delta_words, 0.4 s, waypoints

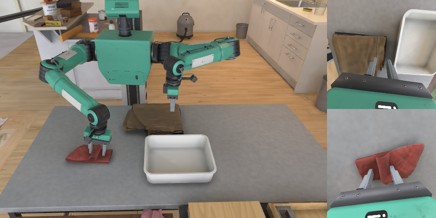R -295 786 838, -17 99 1, -98 -17 7, 49. L 48 634 981, 0 100 0, -8 0 -100, 29. Base. Camera 815, 0 55 83, 100 -1 0

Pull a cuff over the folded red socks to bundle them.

R left 5 down 1 tipleft 2 close 15 L right 0 B500500500
